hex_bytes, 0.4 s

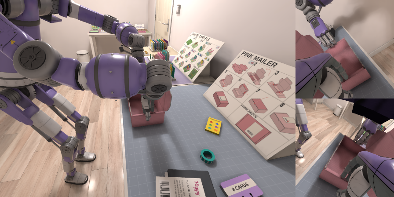R 6 356 413, 2 100 -7, -14 8 99, 29, tips 15 23 124, 21 67 124, 4 66 122, -13 71 122. L -44 353 652, -1 100 5, -25 -5 97, 30, tips 15 -23 125, 21 -67 124, 4 -70 124, -13 -71 122. Base. Camera 1214, 2 56 83, 100 -3 0

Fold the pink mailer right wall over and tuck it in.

8087EC733800800800A378008008007FF81A8068078188138008008007FD8107327EF809801A598008008007FE7DC806800800800800800800800800800
